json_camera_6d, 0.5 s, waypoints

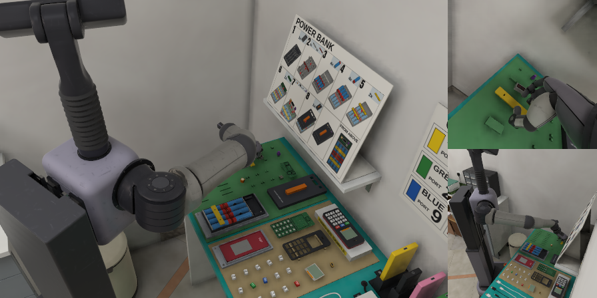R 94 31 1496, -7 63 77, 94 -22 26, 13, tips 14 22 90, 14 57 91, 6 37 62, -8 34 56. Base. Camera 1052, 0 -74 -67
{"arm": {"position": [0.094, 0.031, 1.496], "rotation": [-0.335, -0.743, 0.579, 0.940, -0.219, 0.262], "gripper": 0.013, "thumb": [0.014, 0.022, 0.090], "index": [0.014, 0.057, 0.091], "middle": [0.006, 0.037, 0.062], "ring": [-0.008, 0.034, 0.056]}, "base": [0.000, 0.000, 0.000]}

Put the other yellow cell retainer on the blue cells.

{"arm": {"position": [0.095, 0.036, 1.511], "rotation": [-0.336, -0.752, 0.567, 0.940, -0.231, 0.251], "gripper": 0.013, "thumb": [0.014, 0.022, 0.091], "index": [0.014, 0.057, 0.091], "middle": [0.006, 0.037, 0.062], "ring": [-0.008, 0.034, 0.055]}, "base": [0.000, 0.000, 0.000]}
